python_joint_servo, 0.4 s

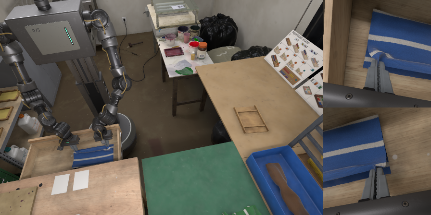R joints 17 6 -35 69 -29 -70 67, 475 -113 781, 15 -1 -99, -8 -100 -1, 2. L joints 30 9 -51 60 -45 -58 85, 494 103 782, 15 -2 -99, -8 -100 1, 2. Torso joints 944. Base. Camera 1139 384 1864, -62 12 -77, 23 97 -4
right.servo_j([0.305, 0.101, -0.605, 1.197, -0.513, -1.229, 1.161])
right.gripper.move(0.002)
left.servo_j([0.516, 0.156, -0.892, 1.054, -0.794, -1.011, 1.478])
left.gripper.move(0.002)
torso.move(0.944)
base.move(0.000, 0.000, 0.000)

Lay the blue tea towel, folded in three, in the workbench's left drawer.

right.servo_j([0.301, 0.089, -0.627, 1.107, -0.485, -1.179, 1.145])
right.gripper.move(0.000)
left.servo_j([0.505, 0.136, -0.918, 0.959, -0.748, -0.961, 1.431])
left.gripper.move(0.000)
